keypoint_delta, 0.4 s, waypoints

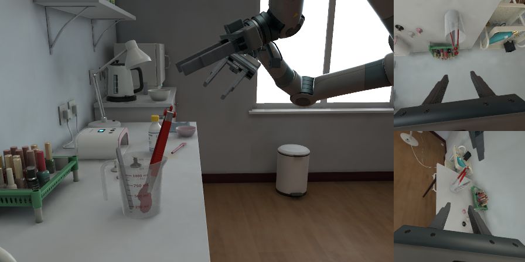R 57 127 1029, -57 56 -60, -80 -56 23, 55. L -28 47 770, -89 41 -19, 21 0 -98, 69. Camera 1071, 0 25 97, 100 0 0

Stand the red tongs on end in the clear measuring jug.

done
